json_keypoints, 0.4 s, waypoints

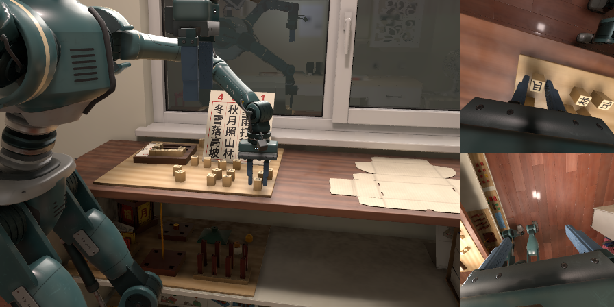R 401 -262 391, 0 0 -100, 0 -100 0, 110. L 464 311 35, 0 -1 -100, -100 6 0, 33. Base. Camera 523 -895 478, -11 95 -28, 99 12 0
{"right": {"points": [401.1, -262.0, 511.4, 401.2, -196.9, 391.5, 401.1, -326.9, 391.3]}, "left": {"points": [463.7, 311.6, 155.3, 437.5, 312.2, 35.3, 490.2, 309.2, 35.3]}, "base": [0.0, 0.0, 0.000]}

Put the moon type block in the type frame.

{"left": {"points": [463.6, 311.6, 155.6, 453.8, 311.2, 35.5, 473.8, 310.1, 35.6]}}
